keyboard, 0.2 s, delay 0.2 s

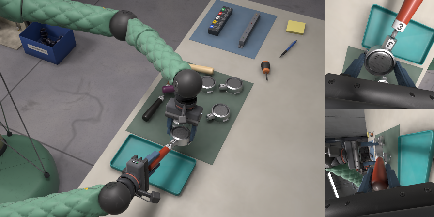R -61 1126 739, 50 33 80, -3 93 -37, 29. L 21 1164 867, -11 98 -17, -93 -4 37, 69. Camera 1291, -3 77 64, 100 3 0

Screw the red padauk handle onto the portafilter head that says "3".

R> w1 i4 e3 j6 x29 L> x10
